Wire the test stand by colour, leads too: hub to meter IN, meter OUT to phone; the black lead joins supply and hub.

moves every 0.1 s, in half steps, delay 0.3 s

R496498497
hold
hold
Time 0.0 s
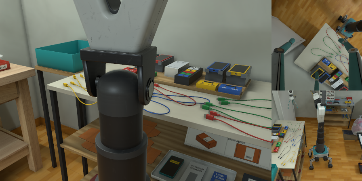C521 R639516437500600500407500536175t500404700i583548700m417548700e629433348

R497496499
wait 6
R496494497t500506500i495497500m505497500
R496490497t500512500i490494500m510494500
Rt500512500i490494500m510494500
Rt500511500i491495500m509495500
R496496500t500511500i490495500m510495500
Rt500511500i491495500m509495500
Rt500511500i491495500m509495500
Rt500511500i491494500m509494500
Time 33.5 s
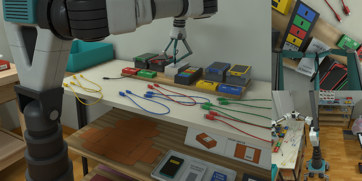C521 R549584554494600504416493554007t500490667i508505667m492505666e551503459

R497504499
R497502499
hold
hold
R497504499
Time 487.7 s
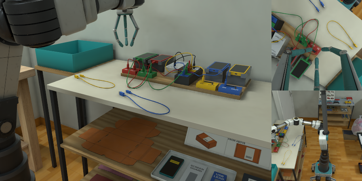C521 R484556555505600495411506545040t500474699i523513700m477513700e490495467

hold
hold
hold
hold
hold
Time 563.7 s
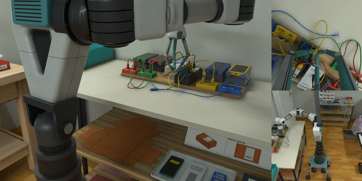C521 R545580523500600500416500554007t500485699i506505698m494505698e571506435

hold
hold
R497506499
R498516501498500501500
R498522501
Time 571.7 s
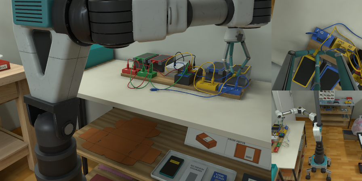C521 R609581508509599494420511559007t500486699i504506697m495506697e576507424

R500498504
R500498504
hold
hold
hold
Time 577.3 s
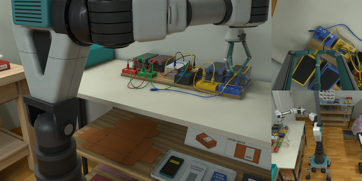C521 R610581509509599494414511550006t500486699i505505698m498506697e575506425

hold
Rt500527489i474483485m521483487
R497498511t500528489i473482485m522483487
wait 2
R497498511
hold
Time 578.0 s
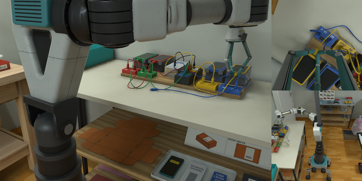C521 R610581509509599494413511547006t500486699i505505698m498506697e575506426

hold
R495498512502502499500
R495498512502506499500
R495498512504504498500
R495498512505500497500
R497498511505496497500t500529488i472483484m521483486
R497498511502494499500
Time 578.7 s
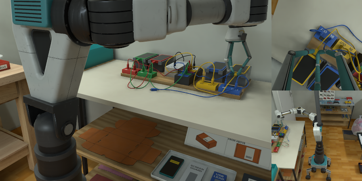C521 R610581510509599494414511549006t500486699i506505698m499505696e575506426

R498496513498496501500
R497496515495500503500i471482484
R497496515498504501500m521483487
R496496513502506499500
hold
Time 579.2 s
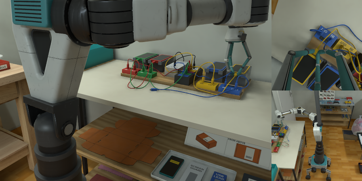C521 R610581510510599494413511548006t500486699i506505698m499506696e575506426

hold
hold
hold
hold
R494498510502500499500
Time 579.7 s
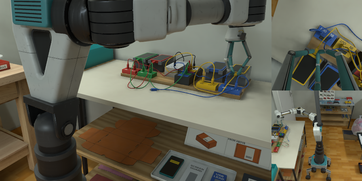C521 R610581510509599493415511551006t500486699i507504698m501505695e574506428

R495498512
R497498511502502499500
R498498513
hold
hold
hold
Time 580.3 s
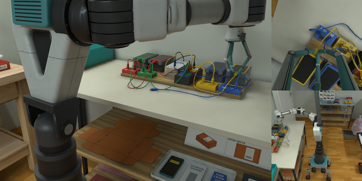C521 R610581510509599493415512552006t500485699i507504698m501505695e574506428

hold
R495498512503504501500
R495498512503508501500
R496498513502512499500
R496498513502512499500m518484489
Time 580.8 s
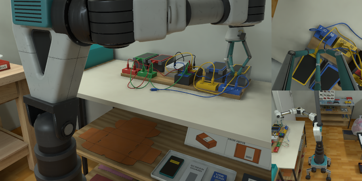C521 R610581510509599493416512552006t500485699i508504698m502505695e574506428

R494498514502512499500
R494500514502512499500
hold
R495498512i468485483
hold
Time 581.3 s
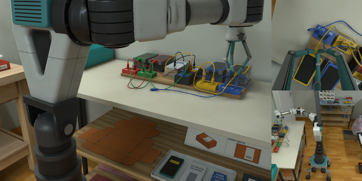C521 R610580511508599492420511559007t500485699i509503698m503504694e574506429

hold
R494498505t500526491i472489487m511487493
R495496503t500523492i475491489m508489495
R494496501t500521493i479491491m506491496
Rt500520494i481491492m505492497
Rt500519494i482492492m504492497
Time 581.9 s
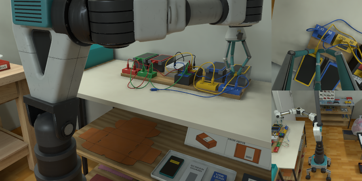C521 R610580511508599492423512562007t500484699i509502698m503504694e574506429

Rt500518494i483492493m503493498
Ri484493493
Rt500517494m503493498
Rm502493498
R497498499500500500500i485493494
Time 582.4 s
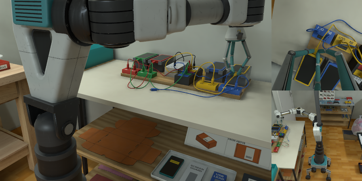C521 R610580511509599492422511562007t500484700i509503699m502504695e574506429

Rt500517495
hold
hold
R497498499
hold
hold
Ri486492494
R497498499i487492494m502492499
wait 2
Ri488491494m501492498
hold
Rt500509497i495495497m499496499
R496498502t500501500i502500500m497500500
R496498505502500499500t500499500i504500500m496501500
Rt500498500i504500500m495501501
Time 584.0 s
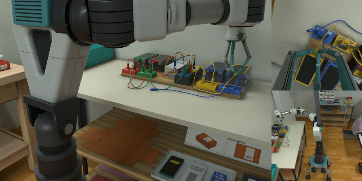C521 R610580510508599492422511562007t500486700i508505699m501506694e574506428

Ri503501500m494502502
Rt500498499m493503502
Rt500496499i504503500m486505504
Rt500497500m480506507
Rt500500501i503502500m476507508
Rt500502500m472508509
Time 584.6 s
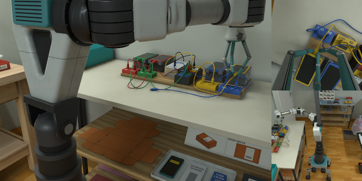C521 R610581511509599493422511562013t500482700i514506699m502505693e574506428

Rm470509509
Rm467510509
R497500504i499501501m465510509
R496500502m462511508
R497500499m460512508
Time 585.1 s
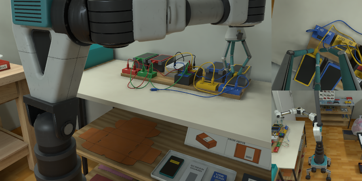C521 R610580510508599493422511562016t500481700i517509699m498505695e574506428

R497502499503498501500m458513507
R500502500505496502500i501500500m458513507
R500504500508494503500m457514507
R500504500m456514506
R500504500507496501500m456514506
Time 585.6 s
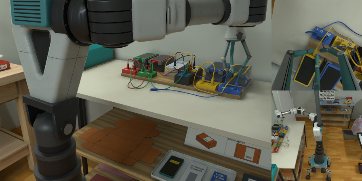C521 R609580509508599493422511562018t500481699i516509700m493506697e575506426

R500504500507496501500m456514505
R500504500508494503500m457514505
R500504500508494503500m457514504
R501504502m458513504
R501504502505496502500i501500499
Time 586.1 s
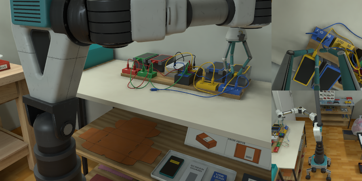C521 R608580508507600498420507559022t500481699i516509700m487508699e577507420

R501504502507496501500
R498504501508494503500i502500500
R500504500507496501500
R498504501505496502500m463511503
Rm465510503
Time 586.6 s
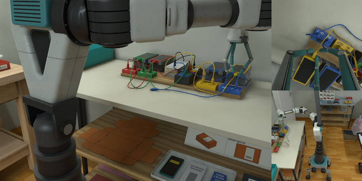C521 R608580506506600504417502556026t500481699i516509699m482510700e579508414

Ri501501500m467510503
Rm469509503
Rm470509503
Rm471508503
Ri500500501m472508503
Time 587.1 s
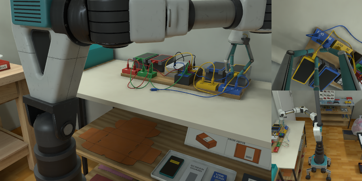C521 R608581505505600507416500554029t500481699i517510700m478511700e580508411

Rm473508504
Rm474507504
Rm475507503
Rm476507503
Rm477507503
Rm478506503
Rm479506503
R498502505m480506503
R496500500495500503500m480506503
R494500497493500504500m481505503
Rm483505503
Ri500500499m486505502
Rm489505502
Rm491505501
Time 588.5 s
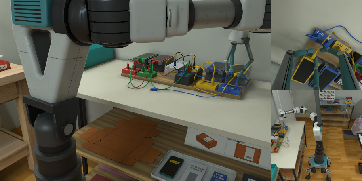C521 R608581505503600506415500553029t500481699i516510700m477510701e580508412

Rm492504501
Rm494504501
Ri501500501m495504501
Rm496504501
Ri501500501m497503501
Rm498502500
Rm500502500
Rt500502500i498499500m502501500
R497500499496500502500t500503500i497499500m506498499
R495498498495500503500t500503500i498499500m507498499
R495496498493500504500m507497499
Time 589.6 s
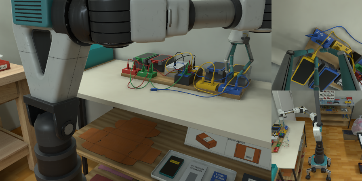C521 R608581505503600505416500554029t500481699i516509700m478511700e580508413

R493496499493500504500t500504499i494496498m506497498
R496496500t500500501i500499500m502499500
Rt500499500i502501500
hold
hold
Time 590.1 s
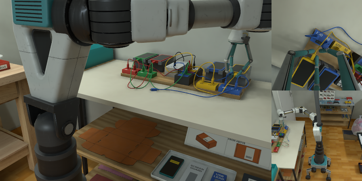C521 R607581505501600501416500554017t500485699i512507699m487508699e579508415

hold
Ri501500501
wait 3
R496496502
R496496505
R495496507
R497496508
R499496507
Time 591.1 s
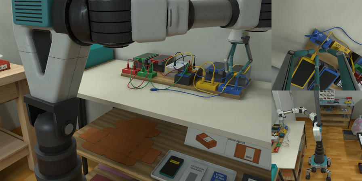C521 R607581505500600500416500554018t500484699i513508700m487508700e579508416

R501496506
hold
Rt500501500
R498498501m499500500
Rt500502500
